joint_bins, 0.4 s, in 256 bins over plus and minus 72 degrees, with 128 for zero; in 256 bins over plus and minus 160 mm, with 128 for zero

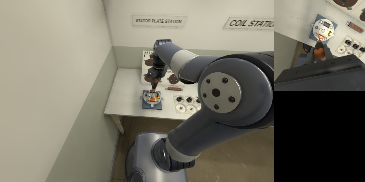R joints -13 13 90 0 77 -30, 422 85 1100, 0 0 -100, 68 -73 0, 31. Torso joints 513. Base. Head 6 53. Camera 15 161 1531, 60 6 -79, 10 -100 0

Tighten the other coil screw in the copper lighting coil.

133 127 129 128 128 41 0 128 128 128 128 128 128
